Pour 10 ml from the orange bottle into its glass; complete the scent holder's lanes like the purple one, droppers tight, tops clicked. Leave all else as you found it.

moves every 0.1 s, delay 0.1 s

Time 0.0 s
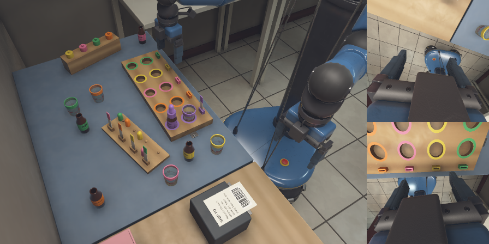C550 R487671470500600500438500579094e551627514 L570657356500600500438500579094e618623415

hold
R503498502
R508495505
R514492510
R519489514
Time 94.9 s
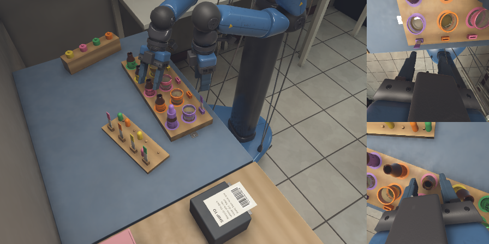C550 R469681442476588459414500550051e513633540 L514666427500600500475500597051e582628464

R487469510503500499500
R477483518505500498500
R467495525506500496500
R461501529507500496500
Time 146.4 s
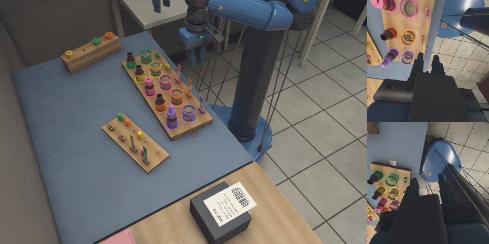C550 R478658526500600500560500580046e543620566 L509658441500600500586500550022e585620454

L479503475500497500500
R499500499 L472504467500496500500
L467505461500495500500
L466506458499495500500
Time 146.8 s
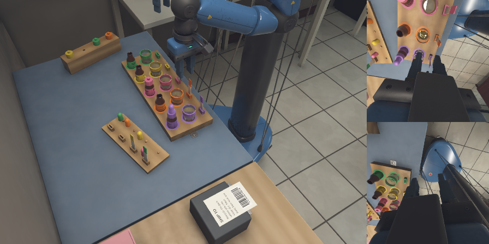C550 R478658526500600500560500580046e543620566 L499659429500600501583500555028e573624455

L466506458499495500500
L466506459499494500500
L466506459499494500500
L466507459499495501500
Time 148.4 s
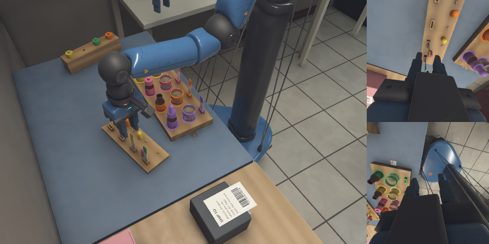C550 R478658526500600500560500580046e543620566 L461671382500600500571500571028e526619428

L500520500
L500521500
L500518501
L500512501
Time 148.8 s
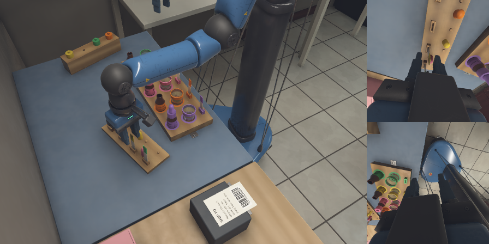C550 R478658526500600500560500580046e543620566 L461680382500600500571500571028e526619429

L500506500
hold
hold
L500499500500500500472
hold
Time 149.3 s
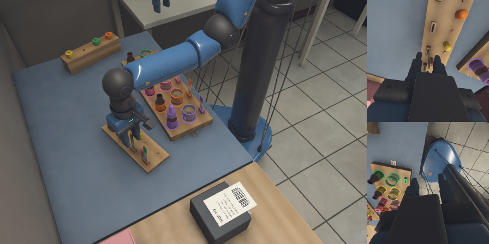C550 R478658526500600500560500580046e543620566 L461683382500600500571500571028e526619429

hold
hold
hold
hold
hold
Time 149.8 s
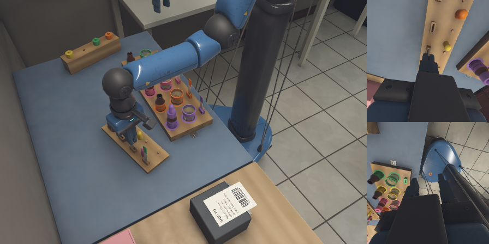C550 R478658526500600500560500580046e543620566 L461683382500600500571500571002e526619429

hold
L500491500
L501481502
L503472507
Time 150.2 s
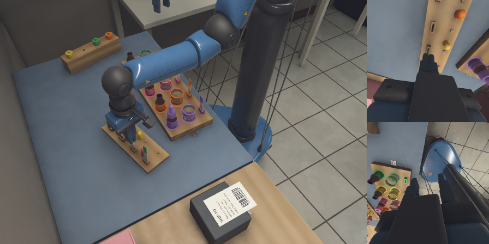C550 R478658526500600500560500580046e543620566 L461680382500600500571500571001e526619429

L507468514500501500500
L513471527500503500500
L517478540500504500500
L519484547501504499500
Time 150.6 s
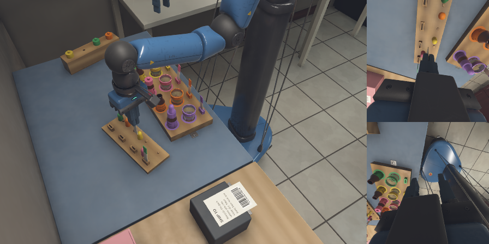C550 R478658526500600500560500580046e543620566 L465667391499600499573501569001e530621433

L519486549501504499500
L518488550500504500500
L517490551500504500500
L516494551501504500500
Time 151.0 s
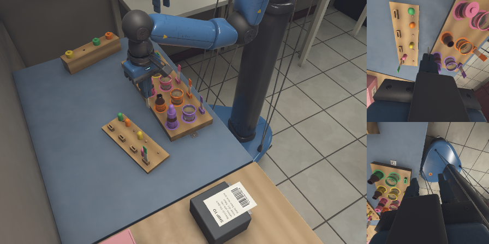C550 R478658526500600500560500580046e543620566 L473661413499600499577501564001e542625443

L515498552501504499500
L513501553501504499500
L512503553501505500500
L510506553501505500500
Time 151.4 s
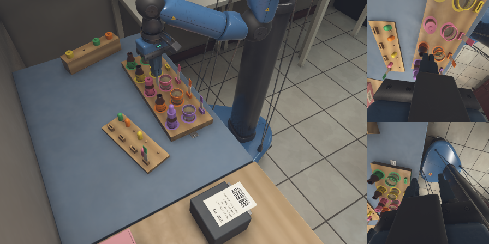C550 R478658526500600500560500580046e543620566 L479660436500600499581500559001e553626448

L509508554501504500500
L508510554501504500500
L506512552501504500500
L504517548501504500500
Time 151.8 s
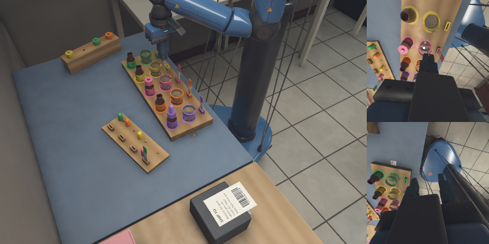C550 R478658526500600500560500580046e543620566 L483664459500600500585500553001e559626448

L503520542501503500500
L502519530501502500500
L501515518
L500508508
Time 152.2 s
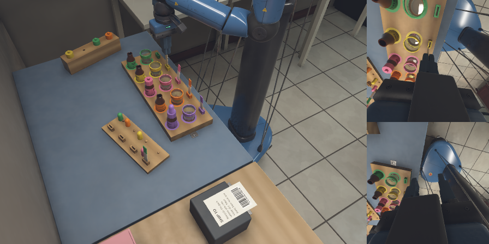C550 R478658526500600500560500580046e543620566 L484672474500600500587500550001e558626448

hold
L500501501500501500500
hold
L500500500500500500500
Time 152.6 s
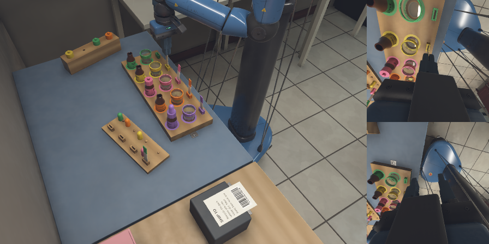C550 R478658526500600500560500580046e543620566 L484673476500600500587500549001e558626448

L500501500
L500504500
L500505500
L500505500
L500505500
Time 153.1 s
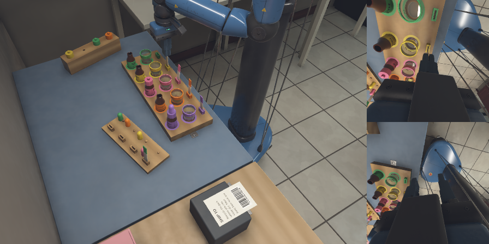C550 R478658526500600500560500580046e543620566 L484674476500600500587500550001e558626448

L500505500
L500505500
L500505500
L500504500
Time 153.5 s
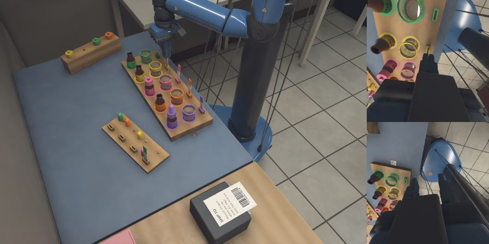C550 R478658526500600500560500580046e543620566 L484677476500600500587500550001e558626448

L501504500
L501504500
L500504500
hold
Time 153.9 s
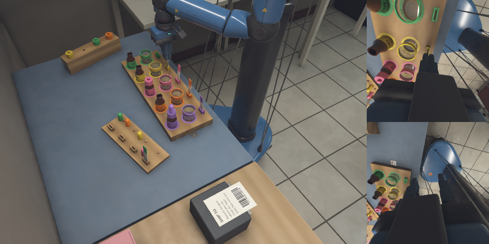C550 R478658526500600500560500580046e543620566 L484679476500600500587500550001e558626447

hold
L500501500500500500521
hold
hold
hold
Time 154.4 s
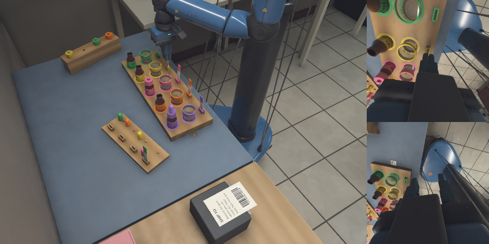C550 R478658526500600500560500580046e543620566 L484679476500600500587500549007e558626447

hold
hold
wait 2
R493501498500497500503 L500491500
R483503495500493500500 L500481500
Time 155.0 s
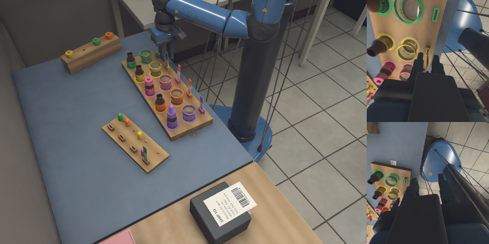C550 R477658526500600500559500580046e543620566 L484679476500600500587500549022e558626447

R471506491500489500500 L501471496
R462509488500486500500 L503467490
R457510486500483500500 L507475478
R455510485500482500500 L511488466
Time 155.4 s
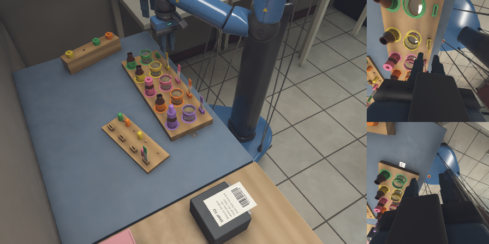C550 R464661521500600500544500590049e533624559 L485666473499600500587500549022e558626447

R454509485500482500500 L515497458
R455509485500483500500 L516502457
R454510485500483501500 L512503467
R454510485500482501500 L507502479
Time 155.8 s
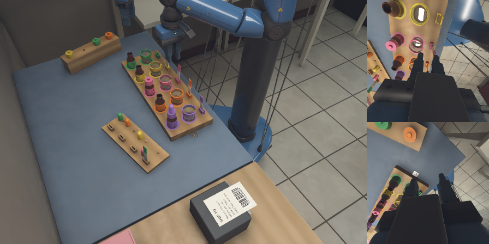C550 R443666514501600500518500598049e515626549 L491665455500600501587500550022e568625447

R454510486500482501500 L503501489
R454510486500482501500
R456509486500483500500
R461508487500485500500
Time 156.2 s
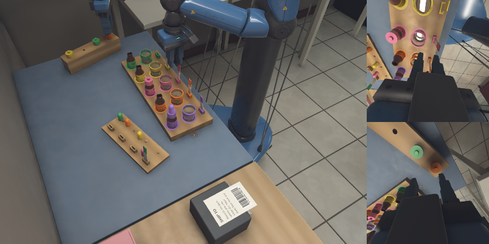C550 R423670508501600500490500599049e497623541 L492666451500600500587500549022e570624448

R471506490500489501500
R482503494500493501500
R492501497500496501500
hold
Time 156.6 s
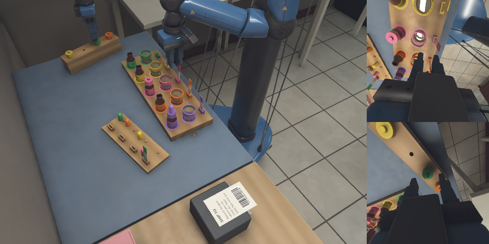C550 R411673504501600501475500597049e485619536 L492666451500600500587500549022e570624448

R500499500
hold
R500501500
R500506500
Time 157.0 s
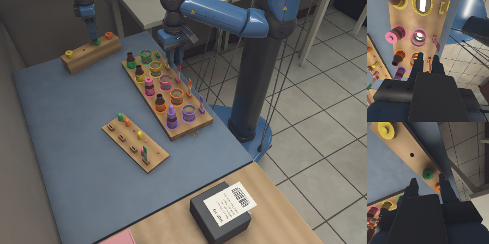C550 R411673504500600501474499597049e484618536 L492666451500600500587500549022e570624448

R501512500499501500500
R501517500
R500518501
R500515501
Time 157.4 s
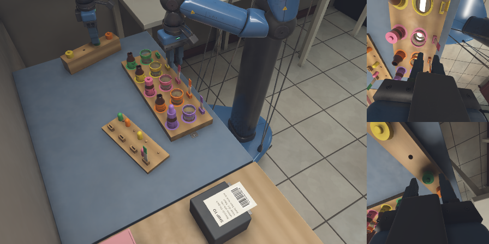C550 R411679504500600500475500597049e485619536 L492666451500600500587500549022e570624448

R500511500
R500506499
hold
hold
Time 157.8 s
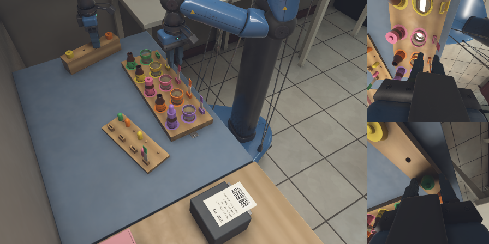C550 R411683504500600500475500597049e484619536 L492666451500600500587500549022e570624448

R500499501500500500465
hold
R501500500
hold
hold
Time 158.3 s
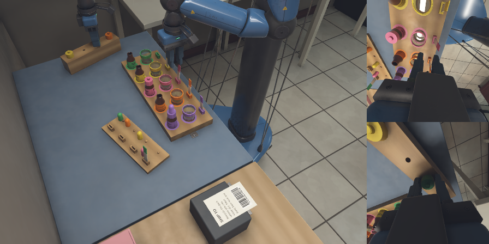C550 R411683504500600500475500597028e485619536 L492666451500600500587500549022e570624448

R500500500
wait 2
R500493500
R500484500
R500472500
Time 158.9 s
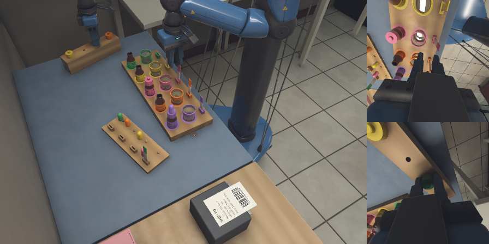C550 R411682504500600500475500597027e485619536 L492666451500600500587500549022e570624448

R501464500
R503463498500498500500
R508468495500497500500
R517479489500493499500
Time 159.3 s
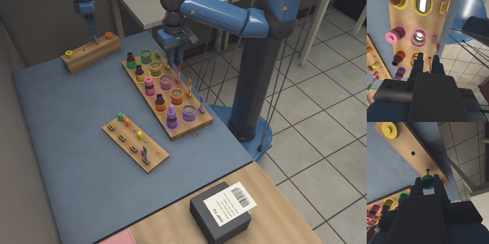C550 R412668504500600500474500597027e485619536 L492666451500600500587500549022e570624448

R527489482500489499500
R535494477500486500500
R541496473500484500500
R544496472500482500500
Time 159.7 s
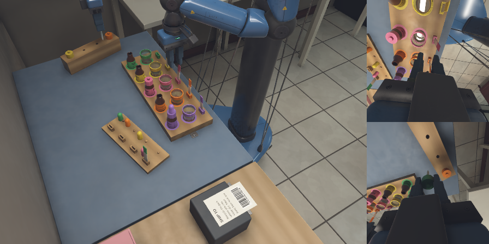C550 R423661497500600500460500592027e491621535 L492666451500600500587500549022e570624448

R543497472500482499500
R539500475500484499500
R532503478500487500500
R523506484500491499500
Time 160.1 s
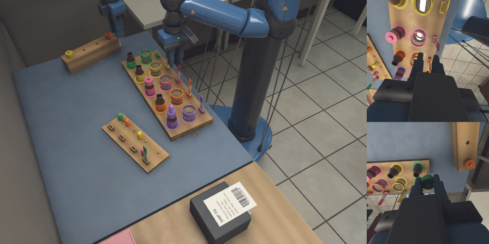C550 R441660485500600500437500578027e500623535 L492666451500600500587500549022e570624448

R513506491499495499500
R506504496499497500500
hold
hold
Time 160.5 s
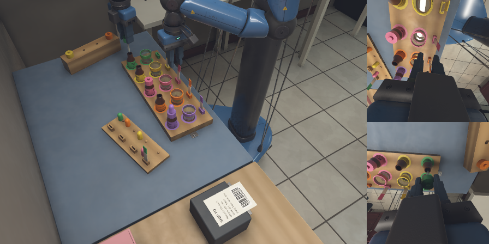C550 R448662480500600500430500571027e503623535 L492666451500600500587500549022e570624448

hold
R500508501
R500516501
R500522500
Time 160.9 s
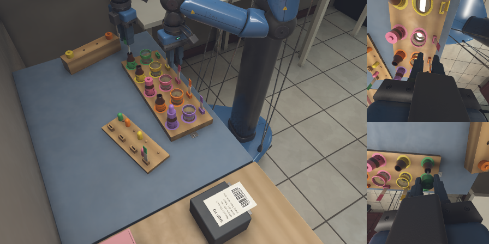C550 R448665480500600500430500571027e503623536 L492666451500600500587500549022e570624448

R500524500
R500520500
R500513500
R501506500
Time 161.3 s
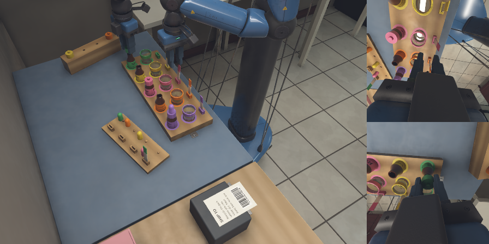C550 R448674480500600500430500571027e504624537 L492666451500600500587500549022e570624448

hold
hold
hold
R500501500
R500502500
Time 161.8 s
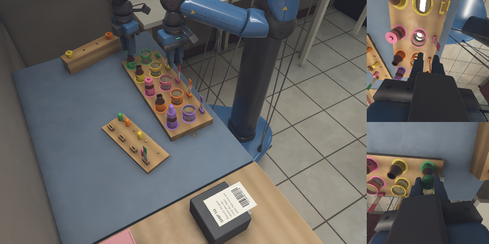C550 R449675480500600500430500571027e504624537 L492666451500600500587500549022e570624448

R500502500501500500500
R500502500
R500503500
R500503500
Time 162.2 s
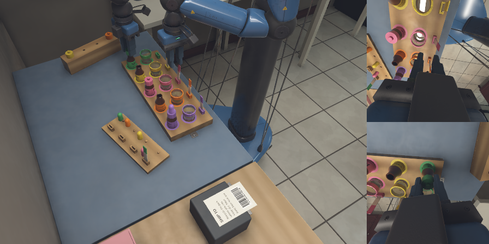C550 R449676480500600501430500571027e504624537 L492666451500600500587500549022e570624448

R500503501
R500504500
R500503500
R500501500
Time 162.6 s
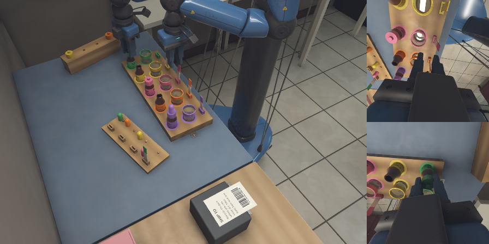C550 R449678480500600501430500571027e504624537 L492666451500600500587500549022e570624448

hold
hold
R500501500
R500503500500503500500
R500502500500515500500
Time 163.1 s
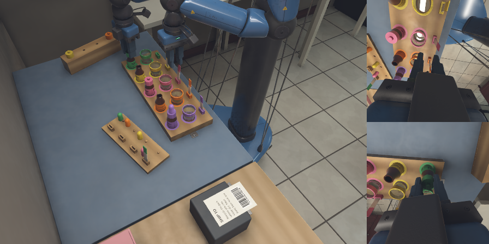C550 R448678480500600501430500572027e504624537 L492666451500600500587500549022e570624448

R500503500500528500500
R500503500500540500500
R500503500500548500500
R500504500500551500500
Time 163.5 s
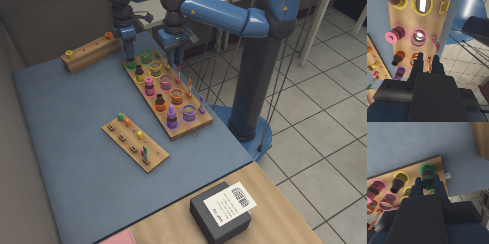C550 R448678480500600500471500596027e504624537 L492666451500600500587500549022e570624448

R500504500499552500500
R500504500499552500500
R500504500500552500500
R500504499500552499500
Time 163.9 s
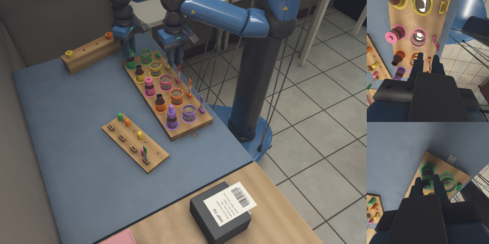C550 R448678480500600500546500589027e504624537 L493666451500600500587500549022e570624448

R500505499500552500500
R500505500500552500500
R500505500499552500500
R499505500499552500500
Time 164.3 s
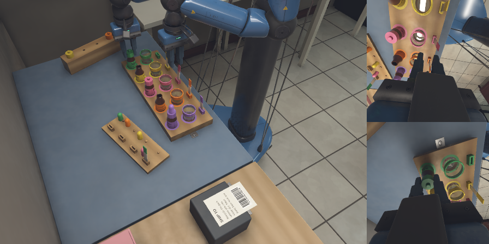C550 R449678480500600500595500530027e504624537 L493666451500600500587500549022e570624448

R499505500500551500500
R499505500500545500500
R500505500499535500500
R500505500499520500500
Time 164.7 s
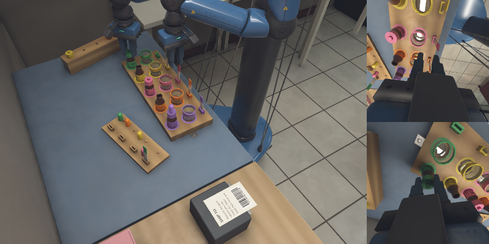C550 R448678480500600500592500461027e504624537 L493666451500600500587500549022e570624448

R500505500500507500500 L499500500
R500505500500502500500
hold
hold
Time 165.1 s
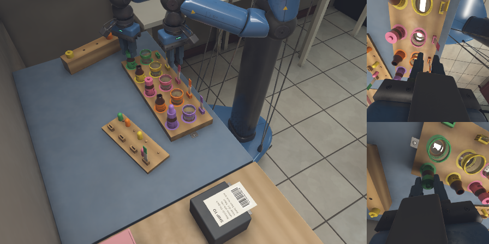C550 R448679480500600500587500451027e504624537 L492666451500600500587500549022e570624448

R500502500
R500500500500500500512
R500499500
hold
hold
